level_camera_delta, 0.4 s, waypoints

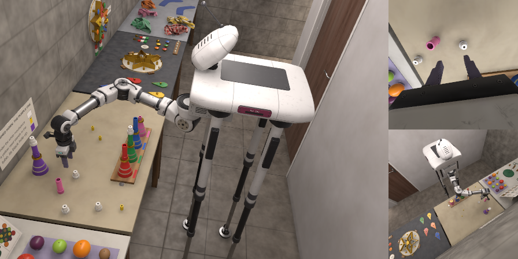R -459 1142 1064, 0 100 0, 3 0 100, 50. Base. Camera 1301, 8 63 77, 99 -12 0

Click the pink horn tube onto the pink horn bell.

R465525443499495500500 B500500500
